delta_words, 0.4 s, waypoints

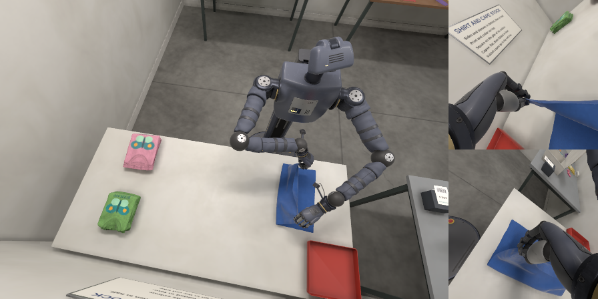R 458 1136 445, -15 99 3, 95 15 -26, 0, tips 15 46 122, 21 54 125, 4 55 124, -12 51 122, -28 53 109. L 390 1136 116, -33 90 -30, 83 42 37, 0, tips 15 -42 125, 23 -52 126, 4 -50 125, -12 -47 122, -28 -49 109. Base. Camera 1298, 0 91 42, 100 -1 0

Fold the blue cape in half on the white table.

R right 39 down 19 near 10 tipaway 1 tipleft 2t502506497i499495498m500498499r500500500l500500500 L right 36 down 19 near 9 tipnear 2 cw 1 tipright 1t501482494i497512496m500504498r500500500 B500500500
